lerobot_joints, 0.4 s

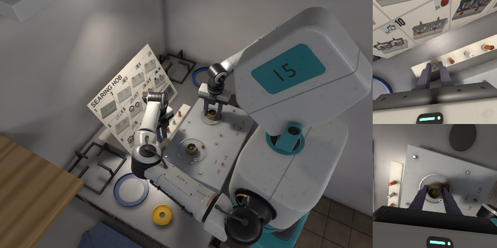R joints 105 49 -114 116 -86 74 139, 406 -211 70, 0 0 -100, -96 -27 0, 47. L joints 91 3 -107 62 -81 75 -128, 535 5 25, 0 0 -100, -10 -100 0, 24. Torso joints 383. Base. Camera 53 452 1032, 35 -46 -81, -80 -60 -1
{"right_j1.pos": 105.4, "right_j2.pos": 49.0, "right_j3.pos": -114.3, "right_j4.pos": 115.9, "right_j5.pos": -86.4, "right_j6.pos": 74.3, "right_j7.pos": 138.7, "right_grip.pos": 37, "left_j1.pos": 90.8, "left_j2.pos": 3.1, "left_j3.pos": -107.2, "left_j4.pos": 61.6, "left_j5.pos": -80.9, "left_j6.pos": 75.3, "left_j7.pos": -128.4, "left_grip.pos": 19, "t1.pos": 383.3, "forward.pos": 0.0, "left.pos": 0.0, "turn_left.pos": 0.0}

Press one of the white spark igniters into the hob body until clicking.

{"right_j1.pos": 105.1, "right_j2.pos": 49.1, "right_j3.pos": -114.4, "right_j4.pos": 115.7, "right_j5.pos": -86.4, "right_j6.pos": 74.0, "right_j7.pos": 138.4, "right_grip.pos": 45, "left_j1.pos": 90.8, "left_j2.pos": 3.0, "left_j3.pos": -107.2, "left_j4.pos": 61.4, "left_j5.pos": -80.9, "left_j6.pos": 75.3, "left_j7.pos": -128.5, "left_grip.pos": 0, "t1.pos": 383.1, "forward.pos": -0.1, "left.pos": 0.0, "turn_left.pos": 0.0}
